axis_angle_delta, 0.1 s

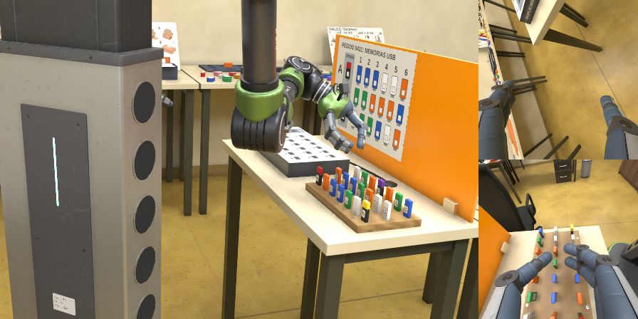R 434 -359 914, -54 -57 -63, -69 72 -5, 18, tips 0 -18 145, 12 17 147, -12 17 147. L 510 221 866, 72 0 -69, -69 0 -72, 126, tips 0 75 145, 12 -74 147, -12 -74 147. Base. Camera -800 -544 1263, 89 34 -31, 37 -93 5

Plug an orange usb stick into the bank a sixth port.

right position: 0.0 -0.3 0.0; rotation: 0.26 0.63 -0.73 0.4; gripper: 1.8; thumb: 0.0 0.0 0.1; index: 0.0 0.0 0.0; middle: 0.0 0.0 0.0
left position: 0.0 0.0 -0.1
base: 0.0 0.0 0.0
